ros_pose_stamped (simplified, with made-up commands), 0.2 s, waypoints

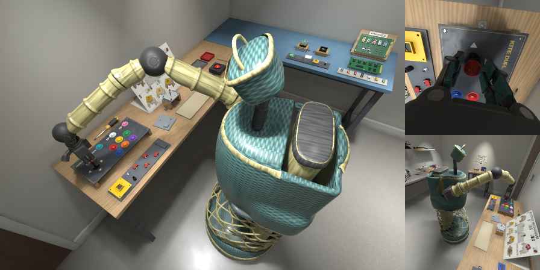R 798 247 105, -1 1 -100, 93 -38 -1, 46. Base. Camera 28 513 980, 27 -55 -79, -93 -37 -5
pose: {position: {x: 0.7983, y: 0.2469, z: 0.1054}, orientation: {x: -0.829, y: -0.559, z: 0.000, w: 0.005}}
gripper: {position: 0.0462}
base: {forward: 0.0000, left: 0.0000, turn_left: 0.000}

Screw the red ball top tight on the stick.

pose: {position: {x: 0.7975, y: 0.2466, z: 0.1082}, orientation: {x: -0.829, y: -0.559, z: 0.000, w: 0.005}}
